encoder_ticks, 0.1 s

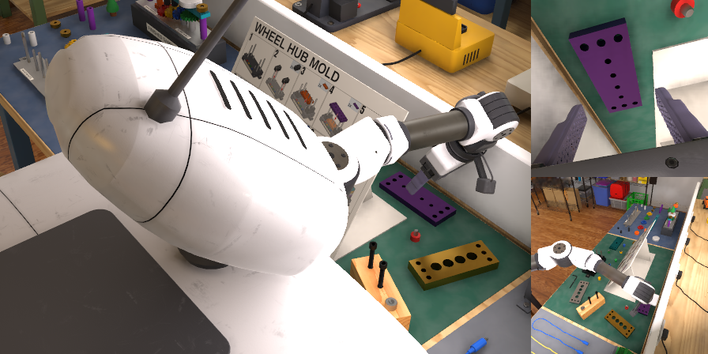R joints -48 98 104 58 103 87 80, 860 331 951, -1 46 -89, -100 0 2, 74. Torso joints 672. Base. Camera -48 -351 1861, 47 61 -64, 79 -61 0
1499,3159,3237,2711,3217,3041,2953,74,672,0,0,2048

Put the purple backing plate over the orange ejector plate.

1498,3148,3242,2712,3228,3022,2943,74,672,0,0,2048
